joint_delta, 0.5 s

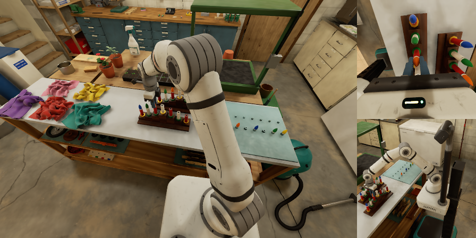R joints -38 35 90 0 55 -48, 519 360 156, 0 0 -100, 100 -7 0, 16. Torso joints 562. Base. Camera -2 159 707, 62 7 -79, 11 -99 0

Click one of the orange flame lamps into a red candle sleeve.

R500500500500500500516 B500500500
